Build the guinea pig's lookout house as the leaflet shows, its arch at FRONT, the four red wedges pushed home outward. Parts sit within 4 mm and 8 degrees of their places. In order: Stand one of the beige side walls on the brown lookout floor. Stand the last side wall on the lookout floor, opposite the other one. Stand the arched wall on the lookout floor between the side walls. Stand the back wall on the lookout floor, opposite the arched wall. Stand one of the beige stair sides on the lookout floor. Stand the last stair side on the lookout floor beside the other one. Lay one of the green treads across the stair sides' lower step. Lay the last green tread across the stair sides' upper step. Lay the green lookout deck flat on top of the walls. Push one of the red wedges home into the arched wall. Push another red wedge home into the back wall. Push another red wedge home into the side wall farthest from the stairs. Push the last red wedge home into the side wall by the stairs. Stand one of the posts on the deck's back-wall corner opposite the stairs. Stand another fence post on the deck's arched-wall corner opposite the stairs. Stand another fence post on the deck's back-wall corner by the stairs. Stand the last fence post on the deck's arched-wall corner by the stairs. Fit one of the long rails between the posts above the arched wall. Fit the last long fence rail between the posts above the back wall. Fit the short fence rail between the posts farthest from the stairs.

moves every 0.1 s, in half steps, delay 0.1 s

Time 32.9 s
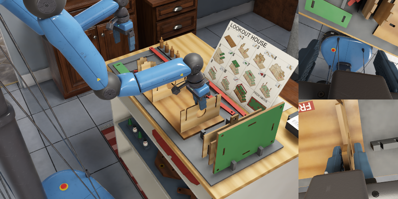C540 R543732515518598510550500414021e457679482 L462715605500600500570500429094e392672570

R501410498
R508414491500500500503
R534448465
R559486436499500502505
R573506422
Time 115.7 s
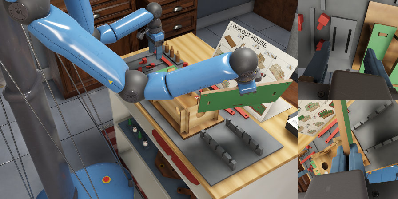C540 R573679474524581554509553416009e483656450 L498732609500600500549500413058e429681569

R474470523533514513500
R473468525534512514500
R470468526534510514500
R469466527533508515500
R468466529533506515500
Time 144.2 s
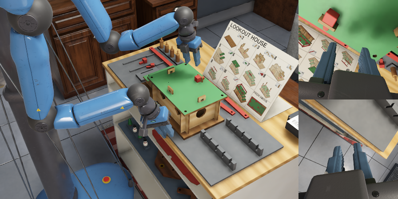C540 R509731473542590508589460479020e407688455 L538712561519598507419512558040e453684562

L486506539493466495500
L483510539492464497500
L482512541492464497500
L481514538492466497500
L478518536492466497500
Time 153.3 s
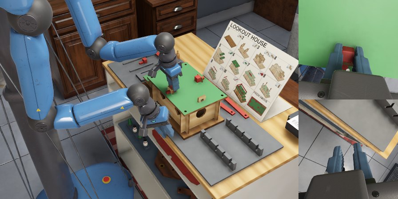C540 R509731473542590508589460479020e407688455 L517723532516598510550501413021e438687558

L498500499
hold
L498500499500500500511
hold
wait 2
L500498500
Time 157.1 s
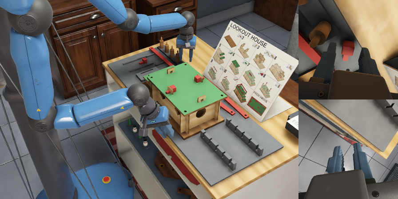C540 R509731473542590508589460479020e407688455 L537752626500600501598500481040e468672590

hold
L500502500
L500514500
L500526500
L500528500498500499500
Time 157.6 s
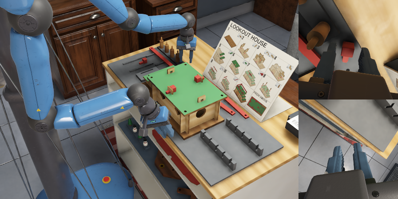C540 R509731473542590508589460479020e407688455 L537755626499600501598501481040e469672590

L500526500
L500516500
hold
hold
L498498499500500500460
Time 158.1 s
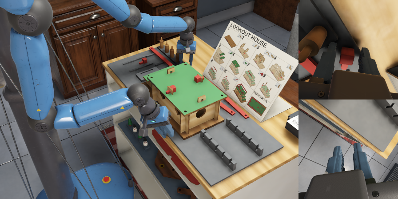C540 R510731473542590508589460479020e407688455 L537759626500600500598500481040e472670591

hold
L500500500
hold
hold
hold
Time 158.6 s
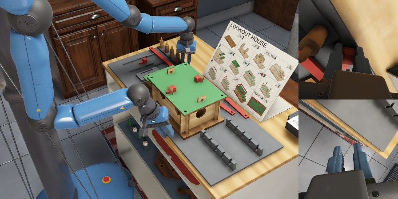C540 R509731473542590508589460479020e407688455 L537759626500600500598500481021e472670591

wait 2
R500494500 L500494500
R500482500e498482499 L500482500e498484499
R500468500e498464499 L498468499e500466500
R500462500e498458499 L498462499e502458501
R498470499e498468499 L498470499e500466500
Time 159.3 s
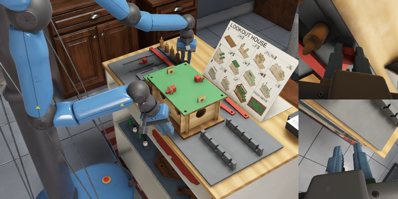C540 R510728473542590508589460479020e407684455 L537756626500600501598500481021e472666591

R498484499e498484499 L500484500e500484500
Le500498500
R502500501
hold
hold
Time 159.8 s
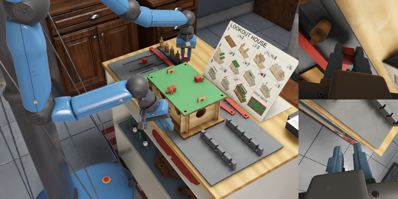C540 R509723473542590508589460479020e407680455 L537751626500600500598500481021e472662591

L498480499
L498462492501498498500
L494446469499492497500
L489436446499486497500
L487430428499482494500
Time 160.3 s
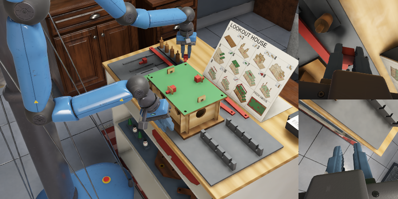C540 R510723473542590508589460479020e407680455 L537746624501600501598499482021e466666587

L486432418499480494500
L486432415499478494500
L486434415497478493500
L488438414497478493500
L491442411498478496500
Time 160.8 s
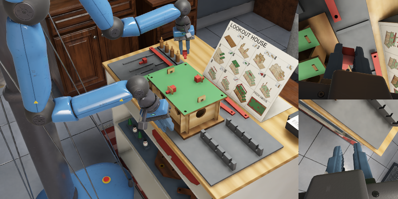C540 R510723473542590508589460479020e407680455 L533726604507600502600493500021e453675575

L492450405498478496500
L497460398497480498500
L502474395497480501500
L506484392498480503500
L512494391497480505500
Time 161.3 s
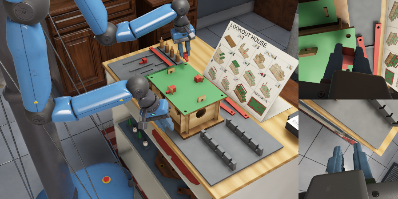C540 R510723473542590508589460479020e407680455 L531713578510599502597489520021e449677567

L514502391495480507500
L513506393495482507500
L515506394497484505500
L514508391497482505500
L513510393495482507500
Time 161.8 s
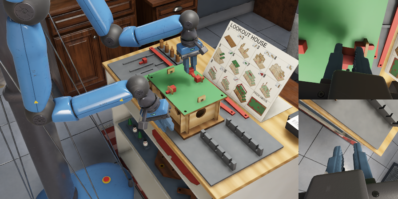C540 R510723473542590508589460479020e407680455 L534713548505600502592495538021e456674558

L512524416497486505500
L510540444498492503500
L505542472497496501500
L500532493
L499518502
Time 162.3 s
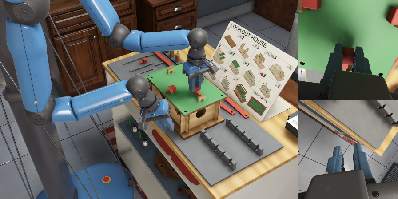C540 R510723473542590508589460479020e407680455 L538721525500600500587500550021e463670551

hold
hold
hold
L499504497
L501508496
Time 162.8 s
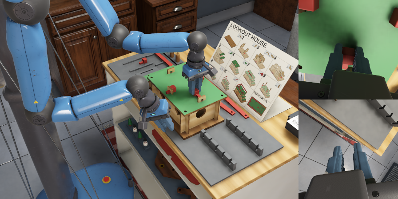C540 R510723473542590508589460479020e407680455 L538723525500600499587500550021e462671551

L503506492
L506500487
L511498481
L513498477
L513498477
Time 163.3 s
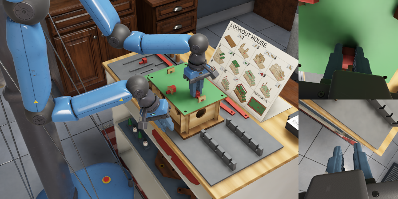C540 R510723473542590508589460479020e407680455 L539724522500600500587500550021e464669550

L510498482
L504498491
hold
L500500500
hold
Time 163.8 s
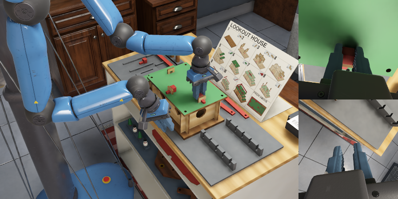C540 R510723473542590508589460479020e407680455 L541724518500600500587500550021e467668548

L500498500500500500511
hold
hold
hold
hold
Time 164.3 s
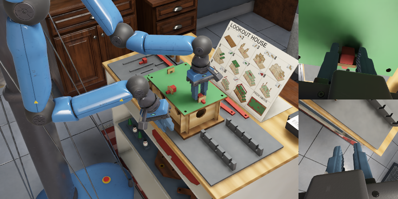C540 R510723473542590508589460479020e407680455 L541724518500600499587500550032e467668548

L500500500
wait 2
L500484500
L499466502
L494450515501504498500
L489442534502510497500
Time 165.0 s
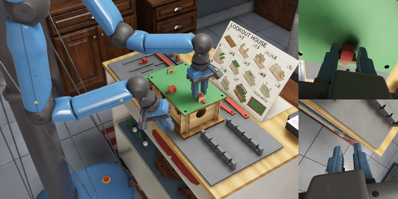C540 R510723473542590508589460479020e407680455 L541720518500600499587500550032e467668547

L481462562505520493500
L475488590507528490503
L472500600507530490500
L472500600507530490500
L471502599508530488500
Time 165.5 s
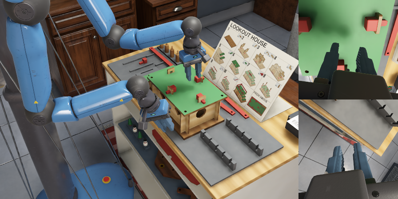C540 R510723473542590508589460479020e407680455 L537712534507600502594493534032e457674556

L472502597508532488500
L472500597507532490500
L470502596507530490500
L467510594507530493500
L465514593506532495500
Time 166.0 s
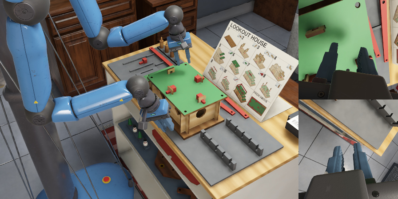C540 R510723473542590508589460479020e407680455 L529712562519598504598481504035e440679564

L463520589507532497500
L460528587506532502500
L457536584505532503500
L453542579504532505500
L451546575504532508500
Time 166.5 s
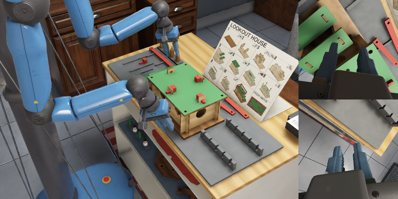C540 R510723473542590508589460479020e407680455 L518718587523597502594479473035e429681567

L451550575505532511500
L449552574505530511500
L449550574505530511500
L449550574504532512500
L449550574504532512500
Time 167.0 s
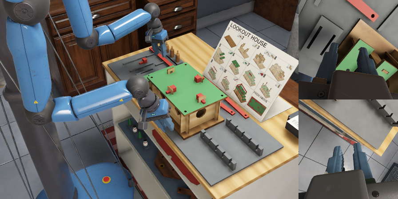C540 R510723473542590508589460479020e407680455 L504732608515599499583487445035e427681568

L451550575505530511500
L452548574505530511500
L451548571505530511500
L455544569505528511500
L468532551504522508500
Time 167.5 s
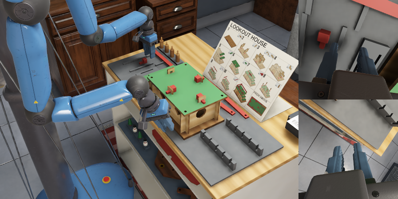C540 R510723473542590508589460479020e407680455 L489747631504600499561496421035e431680575

L480520532504514505500
L490508515
L498502503
L500500500
hold
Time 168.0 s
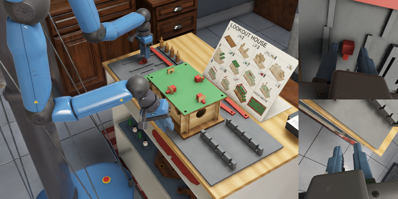C540 R510723473542590508589460479020e407680455 L484752639500600500552500414035e433679578

hold
L500508500
L500518500500502500500
L501528498
L502532501
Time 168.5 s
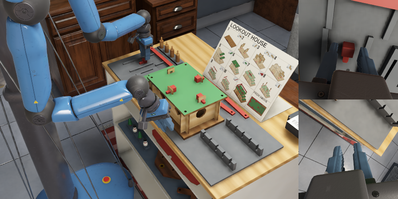C540 R510723473542590508589460479020e407680455 L484755639500600501551501414035e434679579

L500528500
L500520500
L500510500
hold
hold
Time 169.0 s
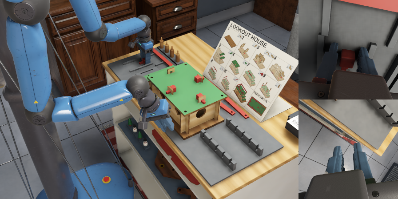C540 R510723473542590508589460479020e407680455 L484761639500600501551500414035e435679580

L500498500500500500465
hold
hold
L500500500
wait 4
L500484500
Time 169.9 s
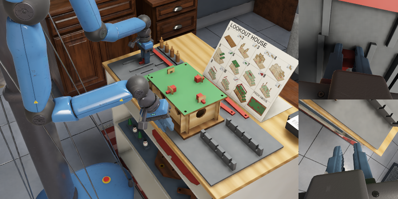C540 R510723473542590508589460479020e407680455 L484761639500600501551500414021e435679580

L502464497
L507446483500508500500
L515438464501518498500
L526444445502526497500
L533456431502534497500
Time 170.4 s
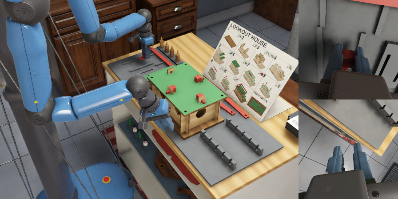C540 R510723473542590508589460479020e407680455 L486750635501600501545501411021e432680576

L537462426502538497500
L537462426502538497500
L538462424501538496500
L538462424501538496500
L538462424502538497500
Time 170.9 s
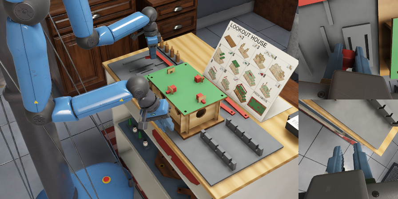C540 R510723473542590508589460479020e407680455 L496739615505600504512503401021e427681568

L538462424502538497500
L536462423501538496500
L536462423501538496500
L537462426501538496500
L537460426501536496500
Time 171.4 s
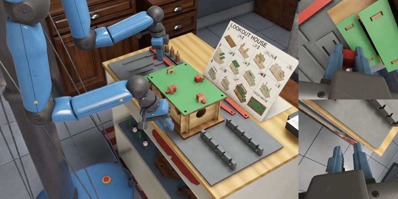C540 R510723473542590508589460479020e407680455 L506728594510599504476506403021e425681566

L538462424502536497500
L537464426502538497500
L532470429500538500500
L526476433501536503500
L522486440501536506500
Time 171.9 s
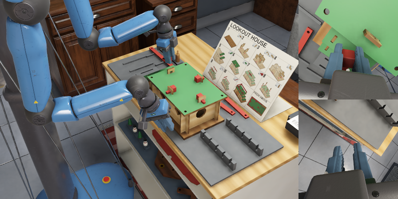C540 R510723473542590508589460479020e407680455 L515718573513599502444509418021e431681566

L517494444500536510500
L513498446501536513500
L511502449501534513500
L508520460500528510500
L506536470500520507500
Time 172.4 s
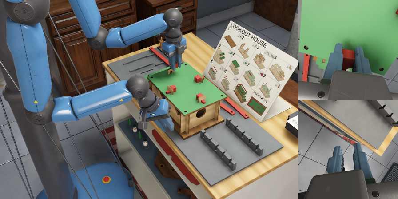C540 R510723473542590508589460479020e407680455 L520716558504600500418503442021e441679563

L503538485499510504500
L499532497
L499518502
hold
hold
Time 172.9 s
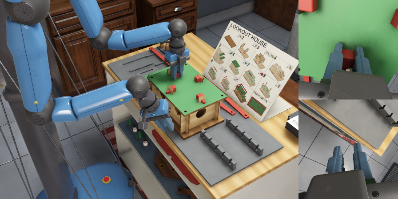C540 R510723473542590508589460479020e407680455 L521725554500600500413500450021e443679563

hold
L499504502
L498508503
L494504508
L491500513
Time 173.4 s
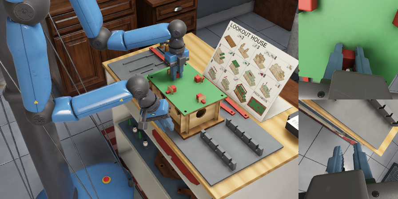C540 R510723473542590508589460479020e407680455 L521726554500600500413500450021e442679563

L489500519
L487498523
L488498521
L489500516
L493500510
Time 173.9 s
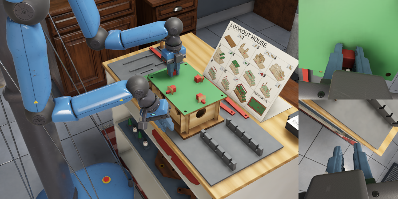C540 R510723473542590508589460479020e407680455 L517726560500600500413500450021e439680564

hold
hold
L500500500500500500511
hold
hold
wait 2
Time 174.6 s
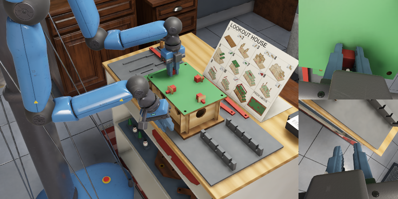C540 R510723473542590508589460479020e407680455 L517726560500600500413500450021e438680564

L500498500
hold
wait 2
R485494497 L500484500
R466486493 L499466502500500500503
R442476489 L500446510500498500500
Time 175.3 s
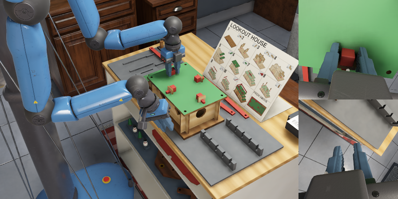C540 R508723473542590508589460479020e405680454 L517724560500600500413500450032e438680564

R426470488 L502438521501492498505
R436474490 L506470548498480496500
R458482493 L507512575496468495503
R481492496 L510530587496464495500
L514534590497466493500
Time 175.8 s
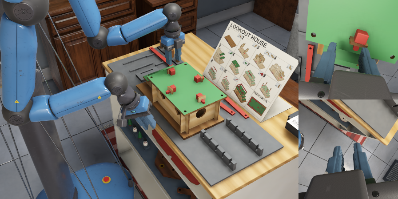C540 R493716470542590508589460479020e390676452 L518716571503600498422501438040e440679566

L513532587497466493500
L512530586497464493500
L510530587497464493500
L509530586497466493500
L510530587497464493500
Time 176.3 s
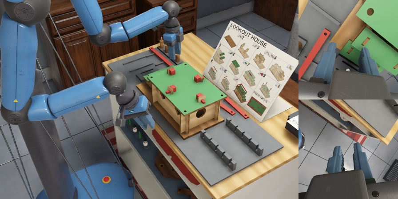C540 R492716470542590508589460479020e390676452 L522725595510599496447502415040e441679572

L512530588499464494500
L512530588499464494500
L513530587497466493500
L512530586497466493500
L509526582497466493500
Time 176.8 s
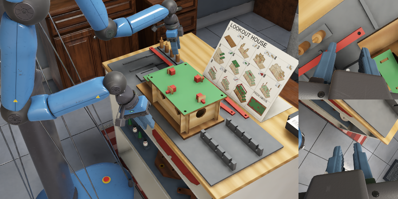C540 R492716470542590508589460479020e390676452 L525734620516599497479501402040e447676580

L507520563499474494500
L506512541501484496500
L502506518501492498500
hold
hold
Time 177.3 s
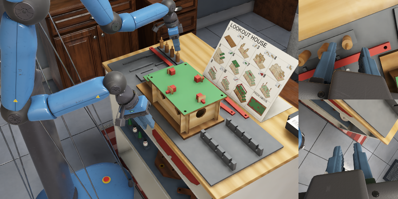C540 R492716470542590508589460479020e390676452 L526739635521598500500500400040e451674587

hold
L500500500
L500508500
L502524501
L502544501
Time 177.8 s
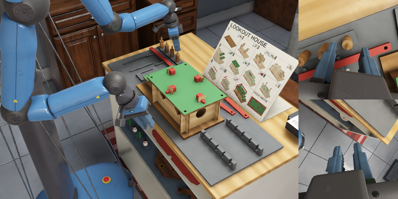C540 R492716470542590508589460479020e390676452 L526739634520598500500500400040e451674587

L501560498
L499558497
L500542500
L499524502
hold
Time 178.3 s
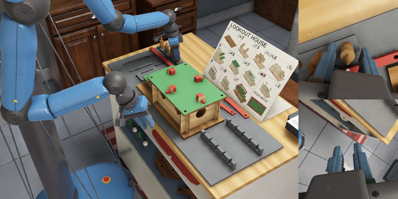C540 R492716470542590508589460479020e390676452 L527753634520598500500500400040e454672589

L498500499
L498500499500500500460
hold
hold
hold
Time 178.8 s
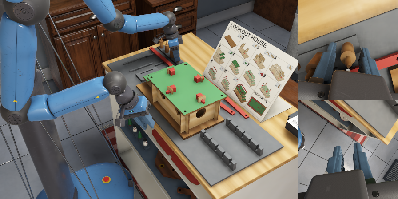C540 R492716470542590508589460479020e390676452 L526754634520598500500500400040e454672589

hold
L500498500
hold
hold
hold
L500484500
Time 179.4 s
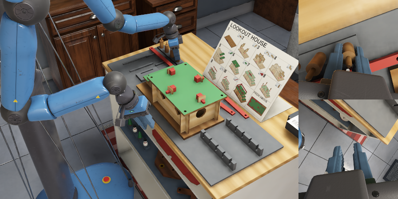C540 R492716470542590508589460479020e390676452 L527754635520598500500500400020e454672589

L501464496
L501444481500502500500
L501432464501504498500
L500434437501506498500
L501442413498510499500
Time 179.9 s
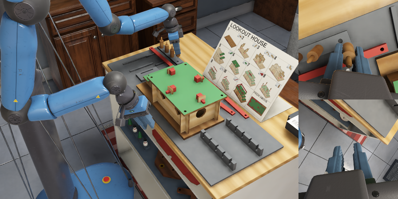C540 R492716470542590508589460479020e390676452 L527741629521598500498501400020e450675584

L500446405498510499500
L500448405498510499500
L502448405498510499500
L502448405498510499500
L500448405499510497500
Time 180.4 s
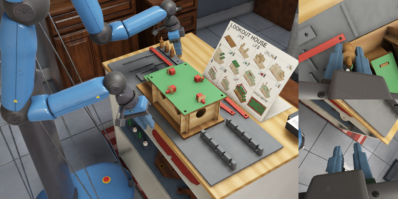C540 R492716470542590508589460479020e390676452 L527726602523597498488501401020e441679573

L501448403499510497500
L501448403498512499500
L501448403498512499500
L503454400498510499500
L503462397500510500500
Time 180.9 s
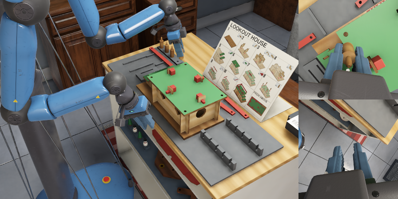C540 R492716470542590508589460479020e390676452 L527711576524597496478501402020e438680568

L499470395500512500500
L499478392499514502500
L500488391499514502500
L501496389499512502500
L500504391499512502500
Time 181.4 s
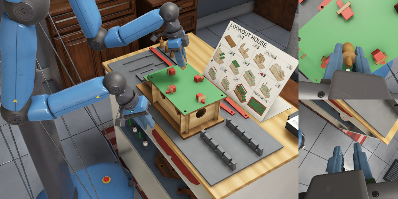C540 R492716470542590508589460479020e390676452 L527705549523597494468502405020e440679562

L500508391499514502500
L498510390499514502500
L498512390498514503500
L497512391498516503500
L499514395501516503500
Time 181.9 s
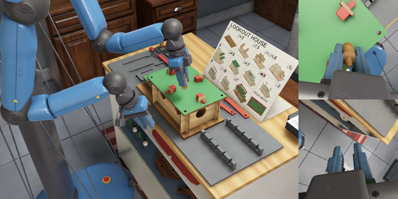C540 R492716470542590508589460479020e390676452 L526708516520598491455501411020e446677554

L499528417501510503500
L500542444
L500542471
L500532493
L499518502498500499500
